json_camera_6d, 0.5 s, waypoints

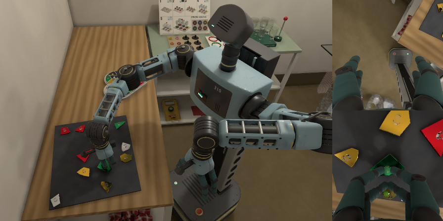R -259 230 1117, 2 69 72, -46 -63 62, 9, tips 19 -13 130, 19 12 130, -19 6 127, -19 -5 127. L 95 215 803, -4 71 70, -58 -58 56, 112, tips 19 66 131, 19 -66 131, -19 -66 131, -19 66 131. Base. Camera 995, 4 -72 -70
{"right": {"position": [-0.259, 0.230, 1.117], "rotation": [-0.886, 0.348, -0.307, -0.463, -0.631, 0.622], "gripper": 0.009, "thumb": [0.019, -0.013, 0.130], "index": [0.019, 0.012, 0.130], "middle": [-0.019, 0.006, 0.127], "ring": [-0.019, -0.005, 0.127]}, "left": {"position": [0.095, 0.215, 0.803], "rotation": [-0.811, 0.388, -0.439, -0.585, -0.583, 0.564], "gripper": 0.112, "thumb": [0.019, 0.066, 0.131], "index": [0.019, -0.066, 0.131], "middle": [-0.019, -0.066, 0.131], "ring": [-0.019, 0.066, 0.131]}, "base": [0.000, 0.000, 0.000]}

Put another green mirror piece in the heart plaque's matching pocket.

{"right": {"position": [-0.245, 0.089, 1.197], "rotation": [-0.963, 0.209, -0.171, -0.269, -0.681, 0.682], "gripper": 0.000, "thumb": [0.019, -0.002, 0.126], "index": [0.019, -0.004, 0.123], "middle": [-0.019, -0.003, 0.123], "ring": [-0.019, 0.004, 0.122]}, "left": {"position": [0.095, 0.214, 0.803], "rotation": [-0.810, 0.387, -0.440, -0.585, -0.583, 0.564], "gripper": 0.112, "thumb": [0.019, 0.066, 0.131], "index": [0.019, -0.066, 0.131], "middle": [-0.019, -0.066, 0.131], "ring": [-0.019, 0.066, 0.131]}, "base": [0.000, 0.000, 0.000]}
